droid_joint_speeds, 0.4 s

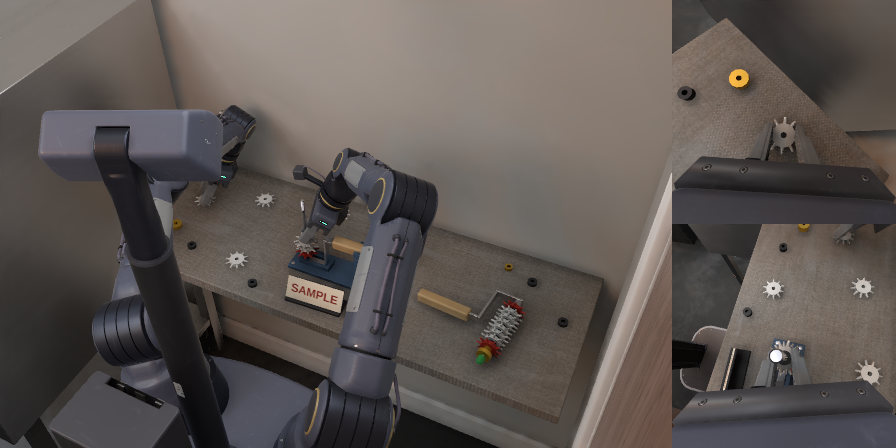R joints -20 61 10 70 4 54 96, 510 131 94, -15 48 -87, 95 30 0, 19. L joints 25 74 34 31 -77 97 -52, 587 471 19, -33 37 -87, 75 66 0, 31. Torso joints 511. Base. Camera -430 -478 1192, 63 36 -69, 46 -89 -4

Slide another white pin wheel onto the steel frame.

[0.01, -0.01, 0.00, 0.00, 0.00, 0.02, -0.01, 0.72, 0.00, -0.02, 0.00, 0.02, 0.01, 0.01, 0.00, 1.00, 0.000, 0.000, 0.000, 0.000]
